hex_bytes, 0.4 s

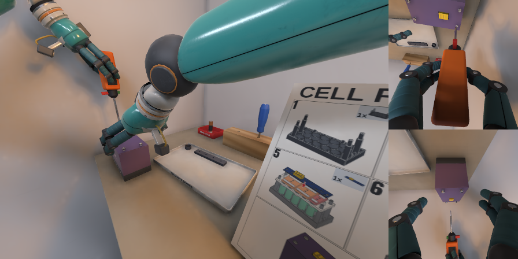R -152 138 306, -54 66 52, -70 -1 -72, 101, tips 0 -60 145, 12 59 146, -12 59 146. L -268 -16 443, 43 81 38, -72 5 70, 36, tips 0 27 145, 12 -26 146, -12 -26 146. Base. Head 33 20. Camera 266, 0 34 94, 100 0 0

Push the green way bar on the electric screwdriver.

90785B92D8758A583632B8008008008008008008008008008A78468DE83E80F854D52800800800800800800800800800800800800800800
